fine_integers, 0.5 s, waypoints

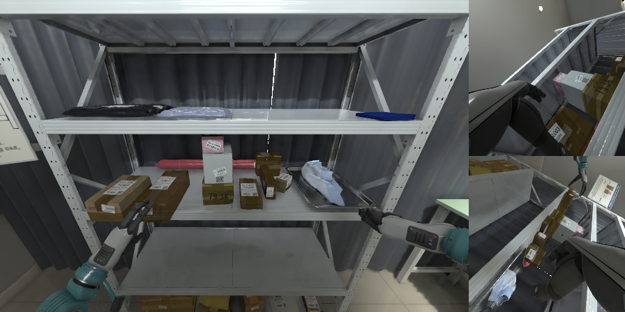R 486 -398 112, 93 -25 -26, 26 97 0, 32, tips 15 14 125, 15 79 125, 7 43 74. L 515 280 60, 98 -17 -13, -6 37 -93, 96, tips 15 16 121, 21 -109 122, 4 -110 123. Base. Head 0 22. Camera 137 0 426, 93 0 -37, 0 -100 0
48564,-39820,11244,2407,18235,-1830,3186,1474,1419,12472,1532,7886,12529,659,4322,7374,51466,27986,5952,-8968,15741,-10190,9600,1517,1623,12064,2118,-10942,12195,423,-11005,12315,0,0,0,16,3789

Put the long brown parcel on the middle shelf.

48582,-39822,11229,2408,18234,-1829,3192,1484,1417,12473,1534,7909,12531,660,4324,7386,52350,28518,4270,-9494,12483,-14275,9600,1525,1628,12022,2116,-10925,12202,421,-10981,12296,9,-2,-1,8,3797
